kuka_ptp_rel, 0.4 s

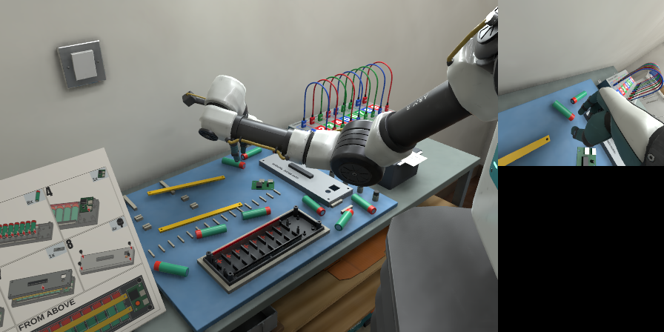R joints 28 28 68 -13 -96 85, 454 -560 69, 0 0 -100, -17 -98 0, 15, tips 15 26 124, 15 68 125, 7 44 74, -10 40 66, -22 39 59. Torso joints 430. Base. Camera 240 363 595, 17 -84 -51, -98 -20 -1

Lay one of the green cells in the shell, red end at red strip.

PTP_REL {A1 9.92, A2 -0.82, A3 -16.44, A4 -2.83, A5 4.50, A6 3.12}
